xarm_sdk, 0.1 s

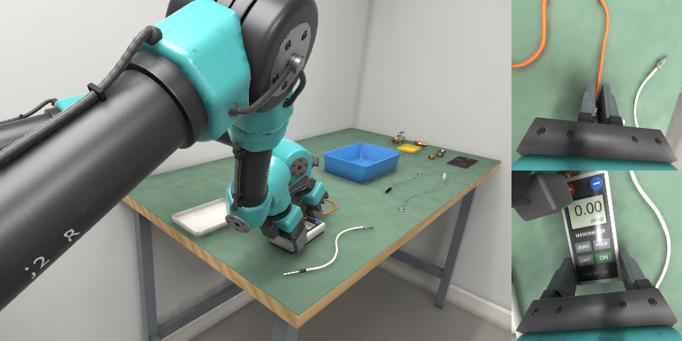R 754 -6 27, 49 2 -87, 5 -100 0, 65. L 899 21 27, 52 -10 -85, 5 -99 15, 9. Camera 181 -432 443, 69 64 -34, 69 -72 5
right.set_servo_cartesian([753.8, -6.1, 27.0, 179.9, -29.7, 3.1])
right.set_gripper_position(584)
left.set_servo_cartesian([899.1, 20.6, 26.7, 169.9, -30.4, 8.3])
left.set_gripper_position(77)

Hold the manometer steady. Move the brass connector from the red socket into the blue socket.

right.set_servo_cartesian([753.7, -6.0, 27.0, 179.8, -29.7, 3.2])
right.set_gripper_position(496)
left.set_servo_cartesian([904.2, 20.6, 26.7, 169.9, -30.4, 8.3])
left.set_gripper_position(0)
